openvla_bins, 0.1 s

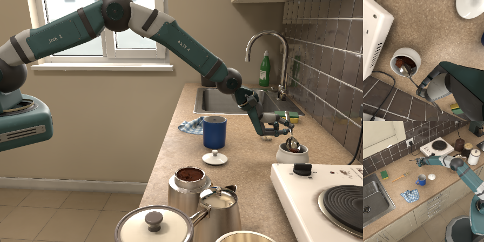R 325 21 874, 99 16 -4, -12 83 54, 0, tips 16 40 124, 17 52 124, 6 45 63. Camera 412, -1 -94 -33

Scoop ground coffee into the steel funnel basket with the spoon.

129 125 127 134 133 129 0 128 128 128 128 128 128 128 128 128
